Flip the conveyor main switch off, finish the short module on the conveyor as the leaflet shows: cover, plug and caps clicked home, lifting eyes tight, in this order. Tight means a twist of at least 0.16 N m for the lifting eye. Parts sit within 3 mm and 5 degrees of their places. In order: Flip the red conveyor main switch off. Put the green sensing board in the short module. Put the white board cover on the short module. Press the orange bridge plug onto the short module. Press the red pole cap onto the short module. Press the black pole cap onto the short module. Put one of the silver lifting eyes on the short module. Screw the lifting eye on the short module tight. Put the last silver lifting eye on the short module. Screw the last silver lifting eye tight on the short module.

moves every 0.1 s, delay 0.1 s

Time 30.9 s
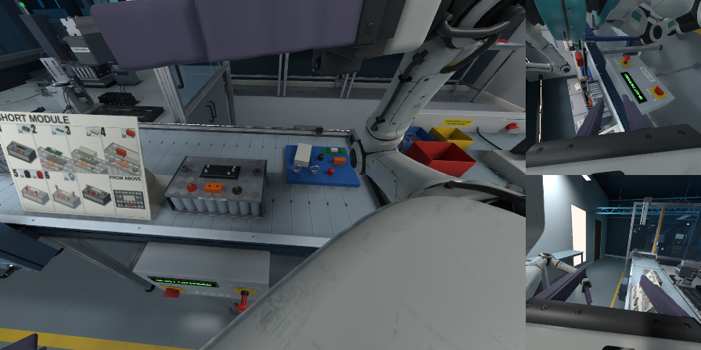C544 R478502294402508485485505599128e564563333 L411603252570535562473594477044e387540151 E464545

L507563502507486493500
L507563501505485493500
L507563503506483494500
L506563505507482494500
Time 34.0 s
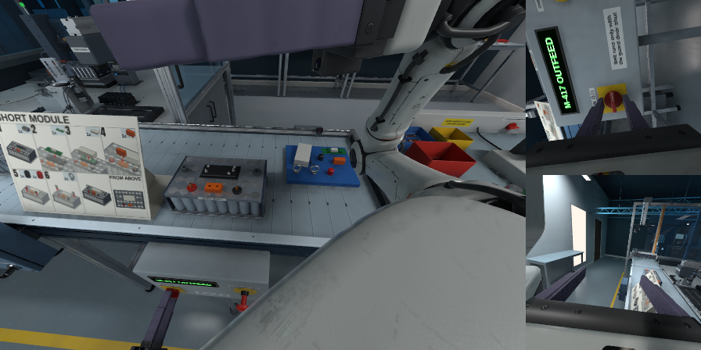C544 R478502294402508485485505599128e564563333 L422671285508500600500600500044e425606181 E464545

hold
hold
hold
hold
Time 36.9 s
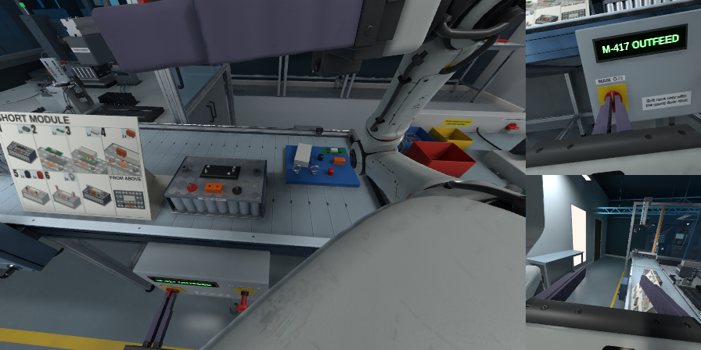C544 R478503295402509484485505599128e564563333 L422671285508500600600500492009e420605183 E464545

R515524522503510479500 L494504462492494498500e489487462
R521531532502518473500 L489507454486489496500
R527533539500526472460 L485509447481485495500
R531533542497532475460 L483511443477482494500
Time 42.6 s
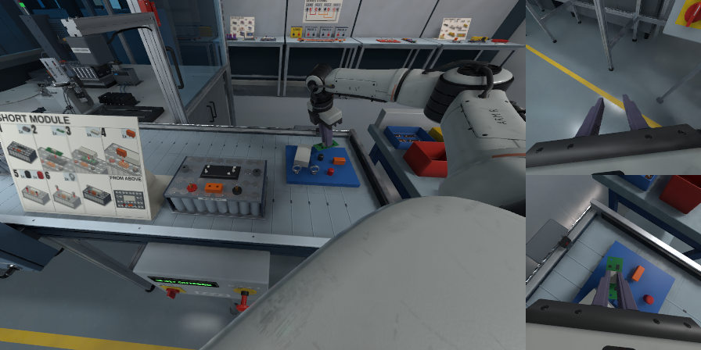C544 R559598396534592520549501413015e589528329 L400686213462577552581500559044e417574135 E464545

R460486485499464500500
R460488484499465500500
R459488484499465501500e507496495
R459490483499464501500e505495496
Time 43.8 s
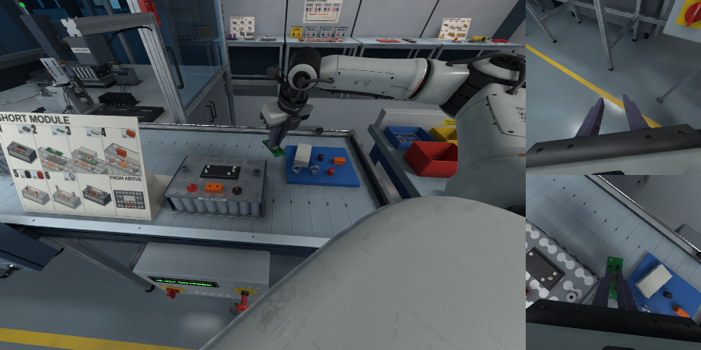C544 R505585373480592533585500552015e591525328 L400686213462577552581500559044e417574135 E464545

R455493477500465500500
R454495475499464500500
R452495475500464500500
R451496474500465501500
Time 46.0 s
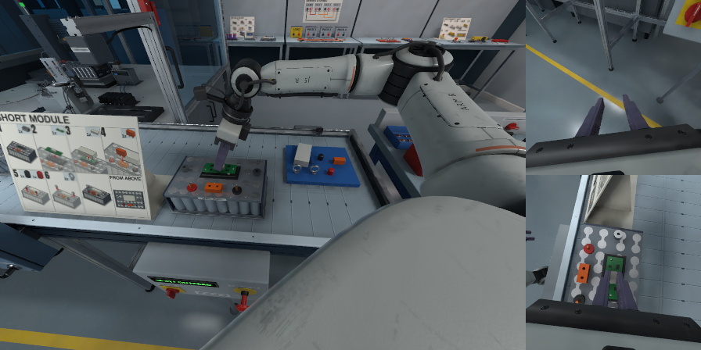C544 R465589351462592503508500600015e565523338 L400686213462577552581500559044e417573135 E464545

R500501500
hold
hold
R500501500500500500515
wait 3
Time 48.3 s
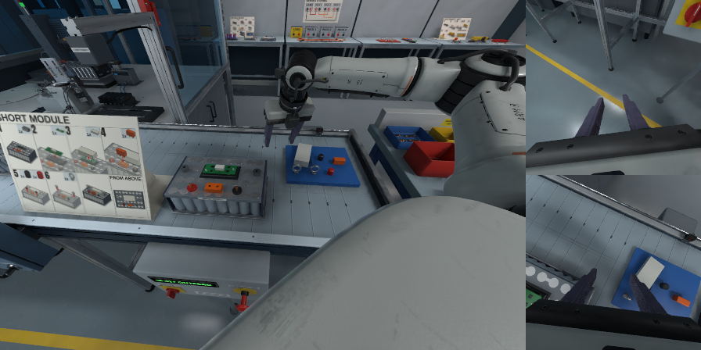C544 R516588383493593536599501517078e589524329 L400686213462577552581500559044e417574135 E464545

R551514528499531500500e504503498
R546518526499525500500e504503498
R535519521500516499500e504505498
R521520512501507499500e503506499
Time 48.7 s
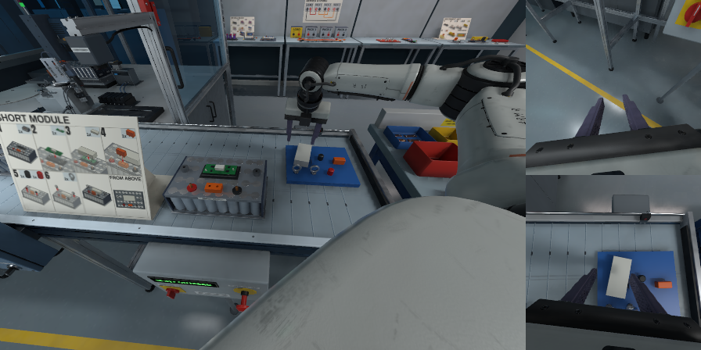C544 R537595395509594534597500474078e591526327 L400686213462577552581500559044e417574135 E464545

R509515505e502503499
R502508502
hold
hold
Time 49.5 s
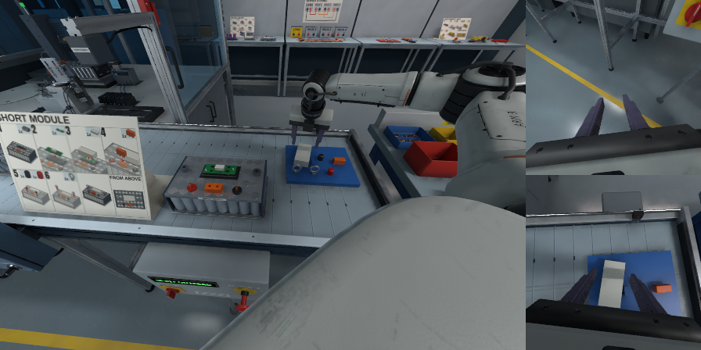C544 R541601397510593534596500471078e592527327 L400686213462577552581500559044e417574135 E464545

R500508499
R501513498
R501516499
R500515500
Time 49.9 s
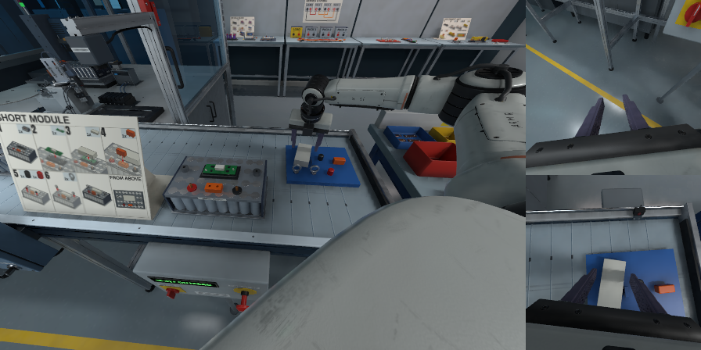C544 R541606397510593534596500471078e592529327 L400686213462577552581500559044e417574135 E464545

R500512500
R500507500
R500503499
hold
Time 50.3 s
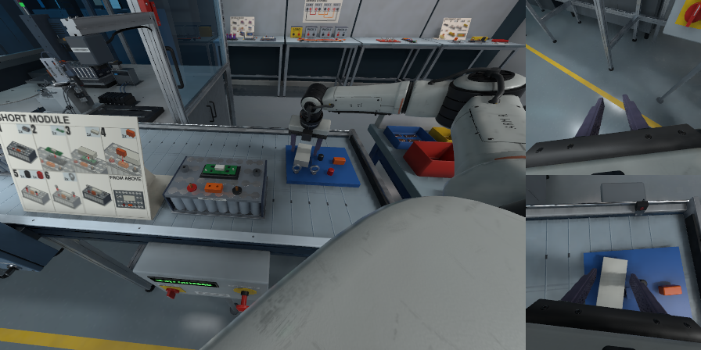C544 R541609397510593534596500471078e592529328 L400686213462577552581500559044e417574135 E464545

R500500500
R500500501500500500471
hold
hold
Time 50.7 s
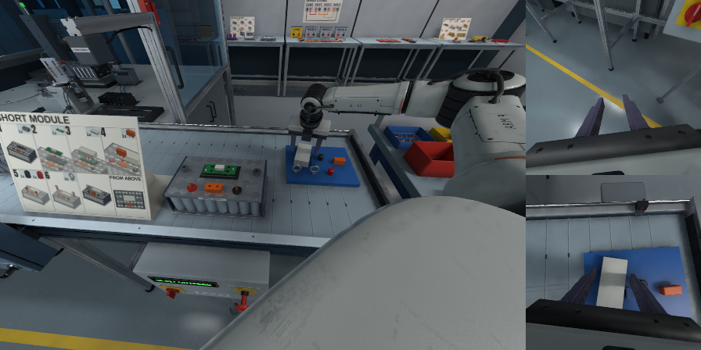C544 R541609397510593534596500471078e591529328 L400686213462577552581500559044e417574135 E464545

hold
hold
hold
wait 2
R497491498500498500500
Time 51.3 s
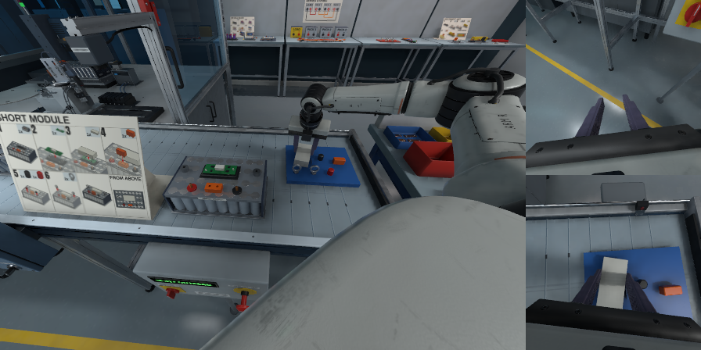C544 R541609397510593534596500471055e591529328 L400686213462577552581500559044e417574135 E464545

R492480496500494500500
R480472490500486500500
R467470483500477500500
R458472478500470500500
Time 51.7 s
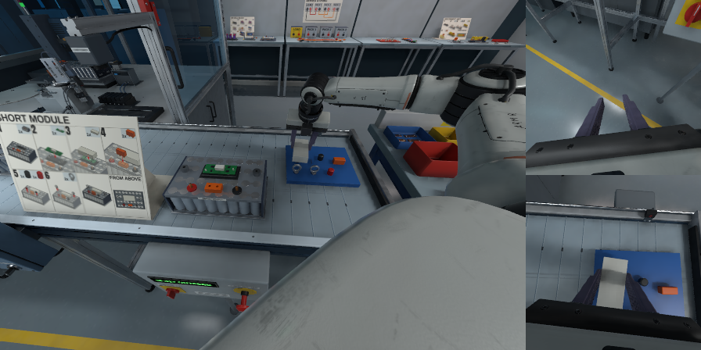C544 R535600393505593536599500487055e593528327 L400686213462577552581500559044e417574135 E464545

R454475476499467500500
R452478475499466500500e494491503
R451481474500466500500e490490505
R451484473500466500500e488491506
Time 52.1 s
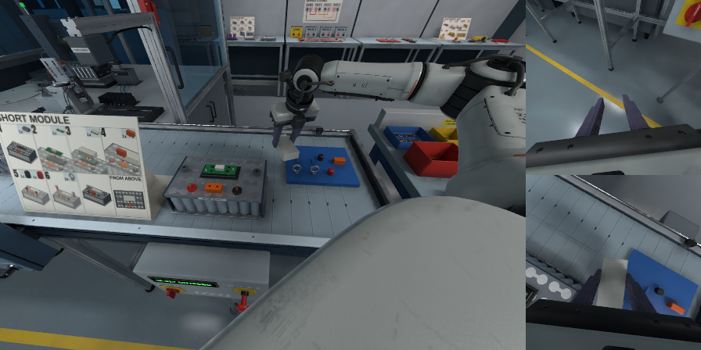C544 R511589381485593533590499543055e590524328 L400686213462577552581500559044e417574135 E464545

R451485472499466500500e483491508
R450485471499466501500e480492509
R449486471500466501500e476492510
R449489470500467500500e471493511
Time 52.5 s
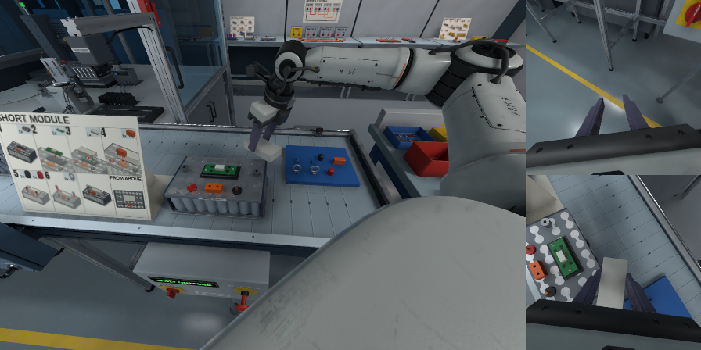C544 R492583370472593522562500578055e584521331 L400686213462577552581500559044e417574135 E464545

R449490469500467500500e466493511
R450492469500470501500e463494510
R453495472500475501500e464496508
R464502478500484501500e472498505
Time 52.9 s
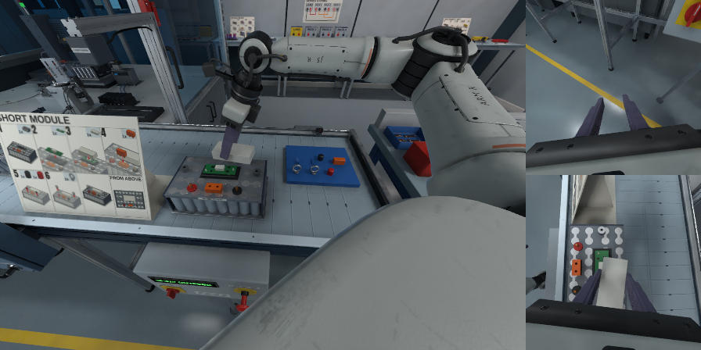C544 R470579357465593507519500598055e569518336 L400686213462577552581500559044e417574135 E464545

R477508486500492501500
R489508494
R497507499500500500500
R500506500
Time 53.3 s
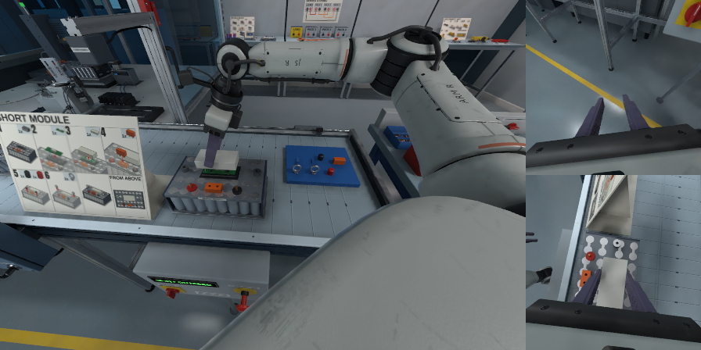C544 R461582351464593503508500600055e559518338 L400686213462577552581500559044e417574135 E464545

hold
R501501500
hold
hold
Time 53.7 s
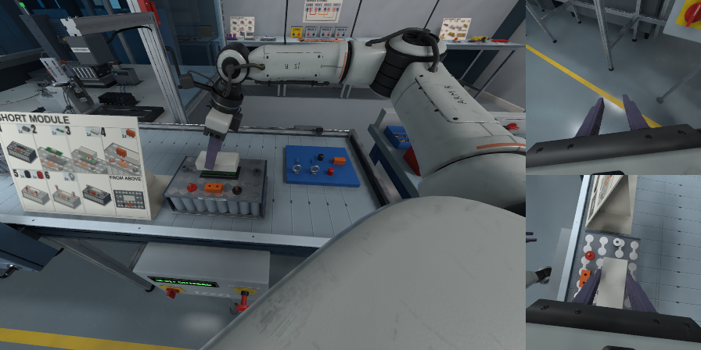C544 R461583351464593503508500600055e559518338 L400686213462577552581500559044e417574135 E464545

hold
R500502500
R500503500
R500506500
R500508500
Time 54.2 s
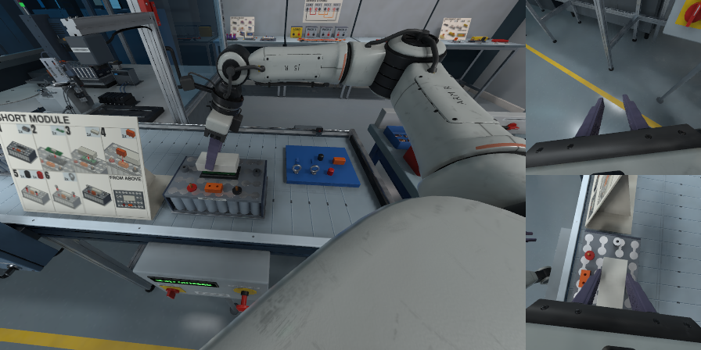C544 R461584351464593503508500600055e559519338 L400686213462577552581500559044e417574135 E464545

R500510500
R500510500
R500509500
R500508500
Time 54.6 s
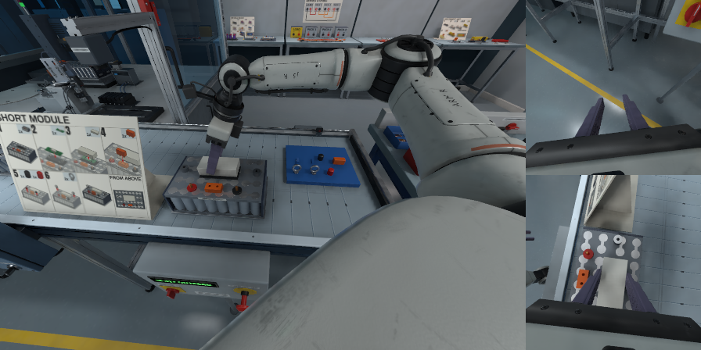C544 R461588351464593503508500600055e559520338 L400686213462577552581500559044e417574135 E464545

R500508500
R500507500
R501507500
R501508500
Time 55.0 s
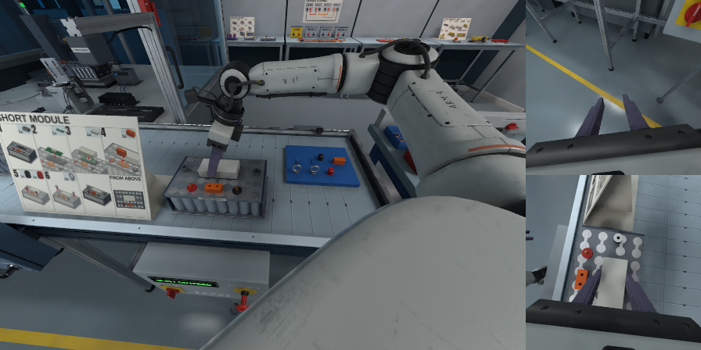C544 R461590352464593503508500600055e559522338 L400686213462577552581500559044e417574135 E464545

hold
R501507500
R501504500
R501501500
R501500500
R500499500
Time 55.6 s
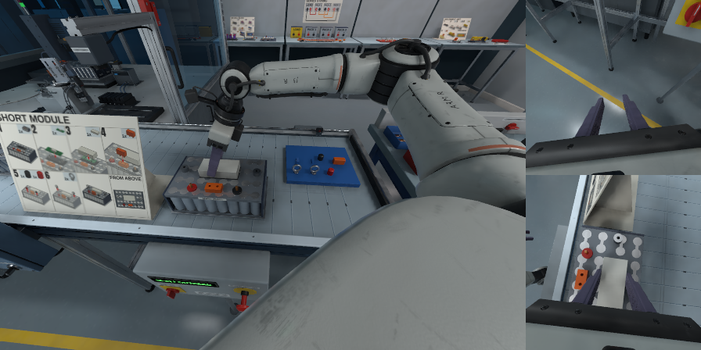C544 R461590352464593503508500600055e559522338 L400686213462577552581500559044e417574135 E464545

hold
hold
R501498500
R501498500500500500515
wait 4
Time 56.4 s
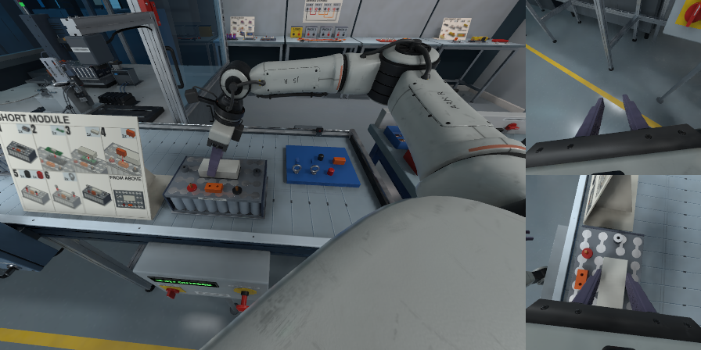C544 R461590351464593503508500600056e560522338 L400686213462577552581500559044e417573135 E464545

R500500500
R500499500
R503491501500502500500
R510481503500505500500
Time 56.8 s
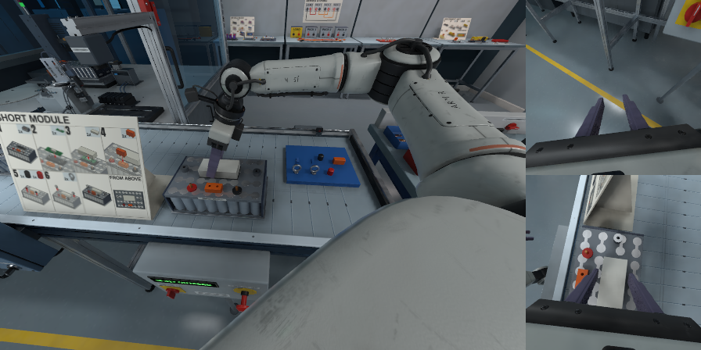C544 R461589351464593503508500600070e560521338 L400686213462577552581500559044e417574135 E464545

R528481509500513500500
R546486515500522500496
R558493518500527500500e547499486
R561498519500528500500e548504483
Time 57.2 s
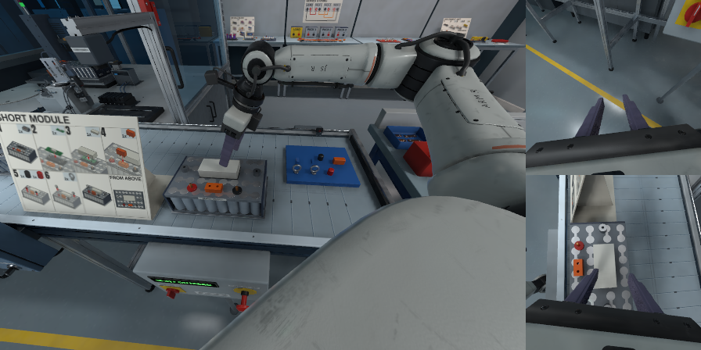C544 R476582356465593512533500594070e571519336 L400686213462577552581500559044e417574135 E464545

R562503519499529500506e545509481
R563506520499529499500
R563507519500528499500
R563508519500528499500
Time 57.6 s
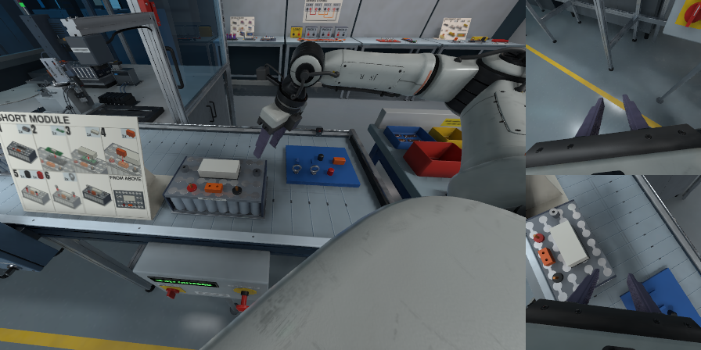C544 R507583366474593527574501567066e596525324 L400686213462577552581500559044e417574135 E464545

R563510519500527499500
R563512518500526499500
R563513518500526499500
R563513518500526499500
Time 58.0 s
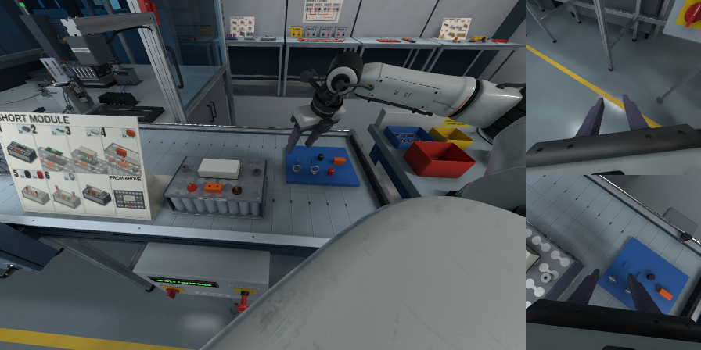C544 R535588374487593535595501532066e609533313 L400686213462577552581500559044e417574135 E464545

R562514517500524499500
R561515517500522499500
R559517516500520499500e512512480
R553518514500516500500e510513483
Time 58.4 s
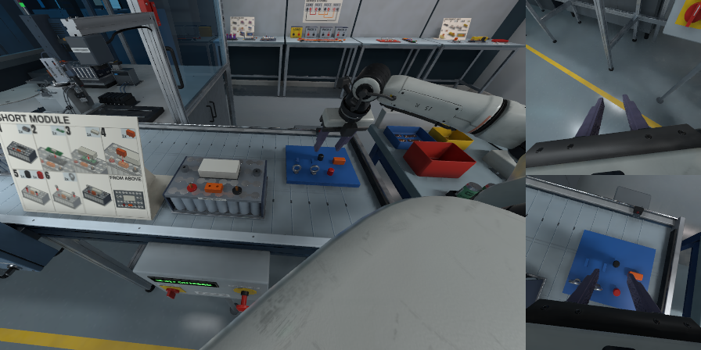C544 R562595381500593537600500498066e616538304 L400686213462577552581500559044e417574135 E464545

R537517510501509500500
R522516506
R510510503
R502504501500500499500
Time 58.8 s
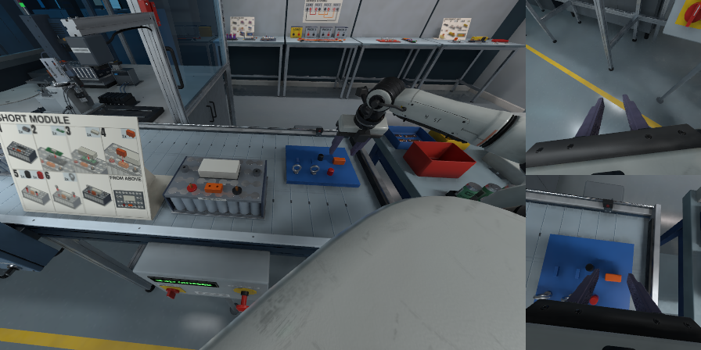C544 R574601384503593537600501490066e618541300 L400686213462577552581500559044e417574135 E464545

R500501500
hold
hold
hold
R499505499500499500500
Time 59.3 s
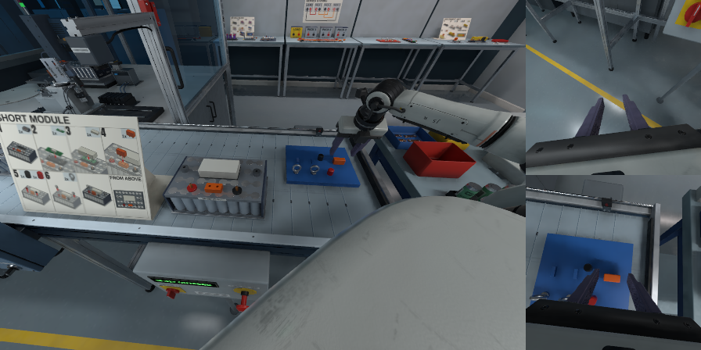C544 R574602384504593537600500490066e618541300 L400686213462577552581500559044e417574135 E464545

R499511498500498500500
R499516498
R499518499500499500500
R499515500
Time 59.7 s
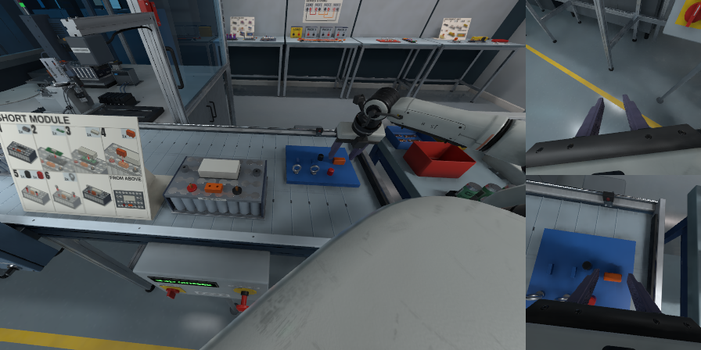C544 R574608384503593537600500492066e618541300 L400686213462577552581500559044e417574135 E464545

R500510500
R500505500
hold
hold
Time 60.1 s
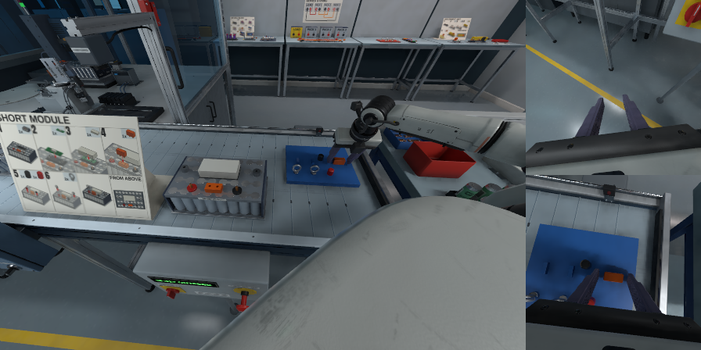C544 R574611384503593537600500492066e618540300 L400686213462577552581500559044e417574135 E464545

R500500500500500500471
hold
hold
hold
hold
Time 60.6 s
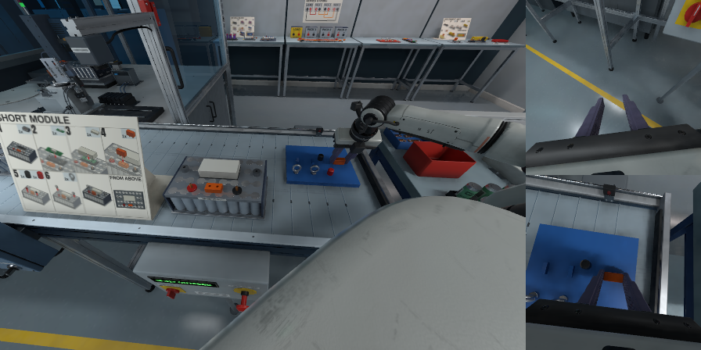C544 R574611384503593537600500492043e618540300 L400686213462577552581500559044e417574135 E464545

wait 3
R499489500
R495478498
R480473491
R464473483
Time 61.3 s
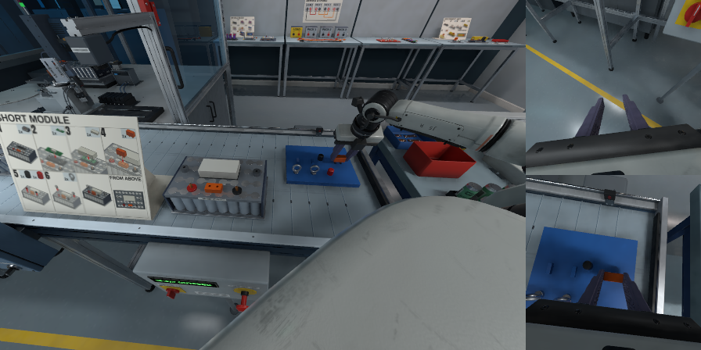C544 R573606383503593537600500492043e618540300 L400686213462577552581500559044e417574135 E464545

R454475479
R450478477
R448481476
R447482476
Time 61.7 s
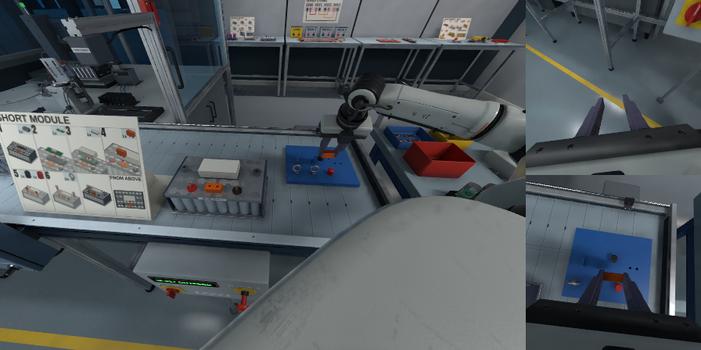C544 R554595375503593538600500492043e614537307 L400686213462577552581500559044e417574135 E464545

R446483475
R446485475e466476531
R446485476e462473530
R447485476e458472527
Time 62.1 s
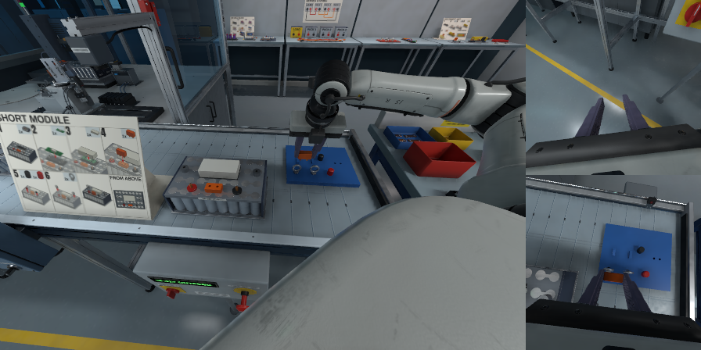C544 R530588364503593537600500492043e601528321 L400686213462577552581500559044e417574135 E464545

R446488475
R446487475
R446489475
R445490475
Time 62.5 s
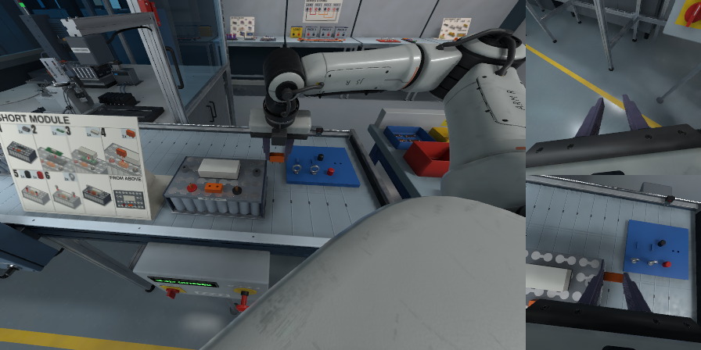C544 R506582353504593537600499492043e579517332 L400686213462577552581500559044e417574135 E464545

R445491475e442483507
R445493475e441484501
R446496476e443488497
R450501477
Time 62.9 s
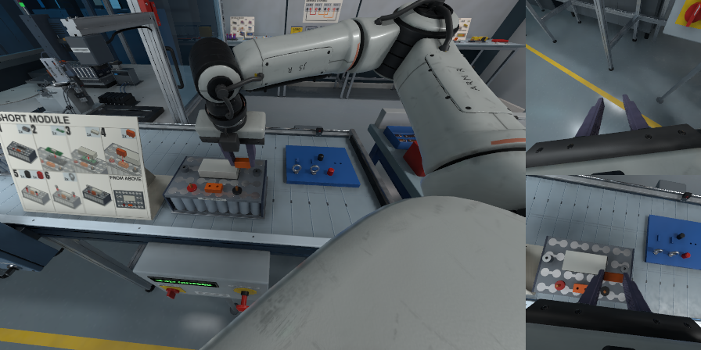C544 R482578342504593537600499492043e552509336 L400686213462577552581500559044e417574135 E464545

R463508483
R477513489
R490512495
R497509499
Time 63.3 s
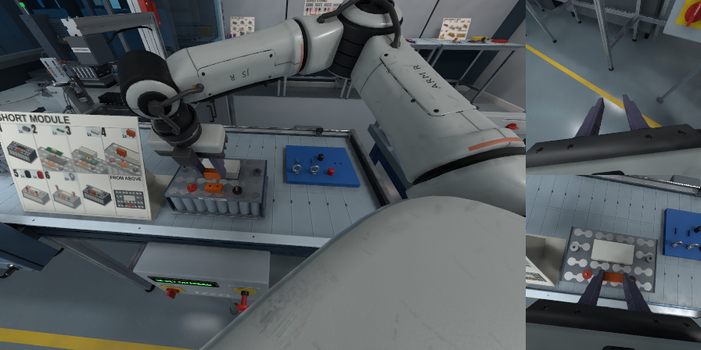C544 R465580334504593537600499492043e533509334 L400686213462577552581500559044e417574135 E464545

R500506501
R501503501
hold
R500500500
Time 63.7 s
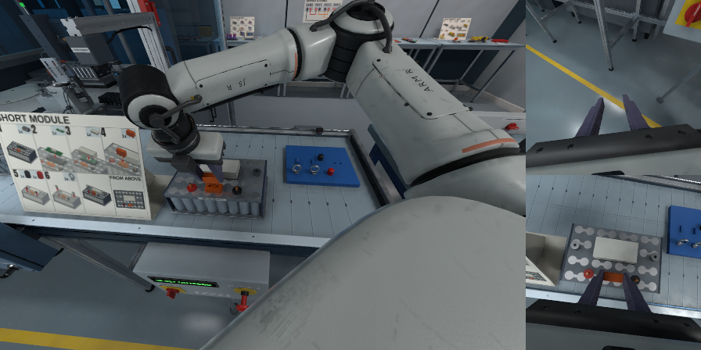C544 R464583334503593537600500492043e532510334 L400686213462577552581500559044e417574135 E464545

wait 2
R499502500
R499504500
R499506500
R499508500
